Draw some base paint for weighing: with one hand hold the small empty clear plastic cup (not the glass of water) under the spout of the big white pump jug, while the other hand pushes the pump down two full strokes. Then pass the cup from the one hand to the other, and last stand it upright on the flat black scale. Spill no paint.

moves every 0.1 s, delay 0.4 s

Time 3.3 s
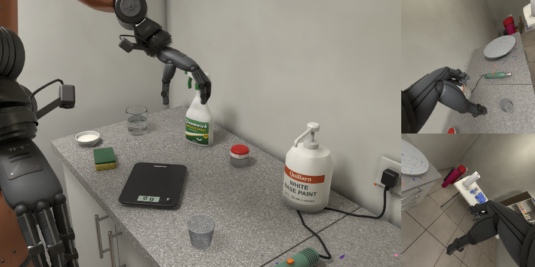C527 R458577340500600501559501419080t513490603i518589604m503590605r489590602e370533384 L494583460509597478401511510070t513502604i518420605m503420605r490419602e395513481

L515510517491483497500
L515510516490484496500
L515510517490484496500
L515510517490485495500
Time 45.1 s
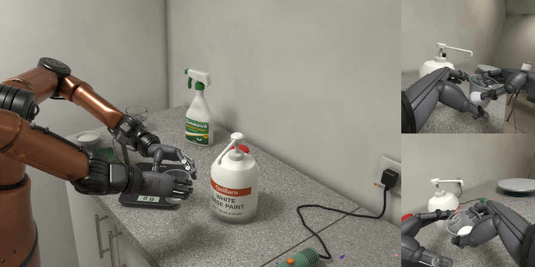C527 R485636458534554577592500460057t513505604i518575606m503575605r489571602e397566398 L484638466515541410402521493081t512511603i518413605m504410606r489410602e390601543

L500500498500500500500e502499500
Li500498499
hold
Lt500490502i501500500m500506500r500506500
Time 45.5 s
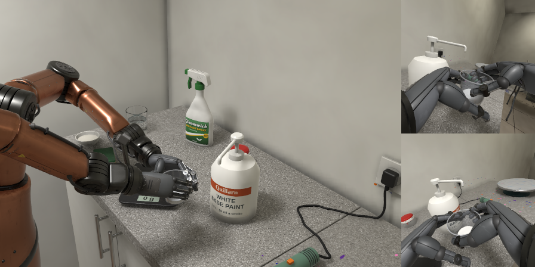C527 R485636458534554577591500460057t513504604i517574606m503575605r489570602e397565398 L485641460514541410402521494081t512511603i517412605m504410606r489410602e397603543

Lt500483501m500512499r500512500
Lm500511500r500512500
Lt500489500m500512500r500512500
Lt500501500i500502500m499500500r500501500
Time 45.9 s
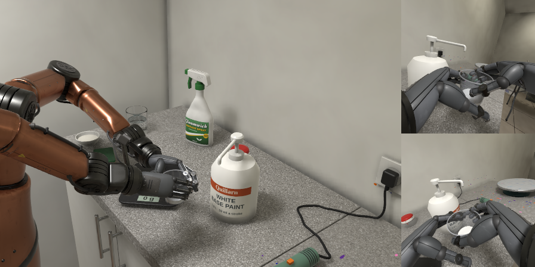C527 R485636458534554577591500460057t513504604i517574606m503575605r489570602e397565398 L485641460515541410402521493081t512511603i517412605m504410606r489410602e397603543

Lt500499501i500504501m500498500
hold
Rt501506501i500498500 Lt500494500i500505501m500503500r500503500
Li500504500
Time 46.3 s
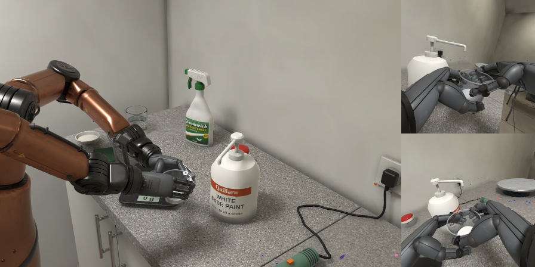C527 R485636458534554577591500460057t513504604i517574606m503575605r489570602e397565398 L485641460515541410402521493062t512493604i518413605m504425605r490425602e397603543

Li500503500
Li500502500
Li500502500
Rt502507500 Li500502500
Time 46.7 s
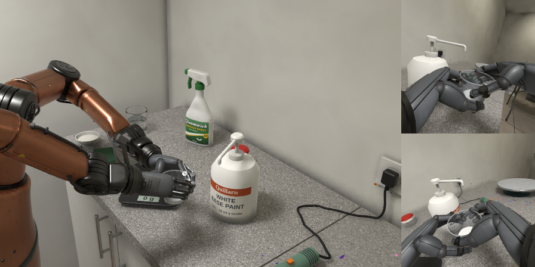C527 R485636458534555577592500460057t512504604i517573606m503574605r489570602e397565398 L485641460515541410402521493059t512493605i517418606m503424605r489425602e397603543

Li501502500
Li501501500
Rt501505500
Rt500501500i500499500
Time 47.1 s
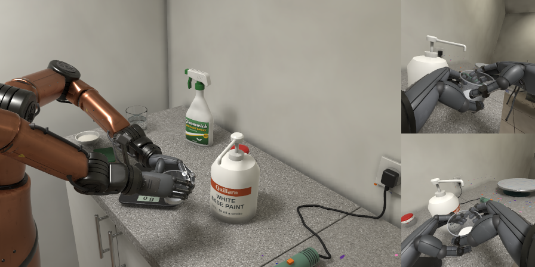C527 R485636458534555577592500460057t512504605i517573606m503574605r489570602e397565398 L485641460515541410402520493058t512493605i517419606m503425605r489426602e397603543

Rt500499500i500501500m500501500r500501500
Rt500497500i500504500m500504500r500504500
Rt500495500i500506500m500506500r500506500 L499500500i500501499
Rt501486498i500511500m500514500r500518500 Li500500499
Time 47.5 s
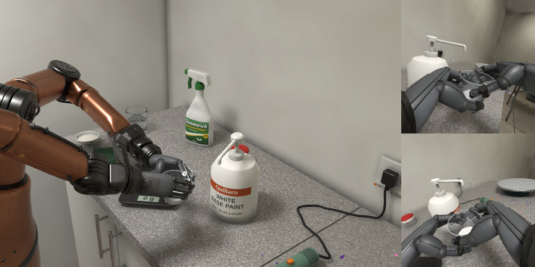C527 R485636459534555577592500460057t512504604i517573605m503574605r489570602e397565398 L485641460515541410402520493058t512493605i517419607m503425605r489426602e397603543

Rt501486498m500512500 Lt501496500i500499499
Rt501492499i501508499 Li500498499
Rr500504499 Li500498499
Li500498499
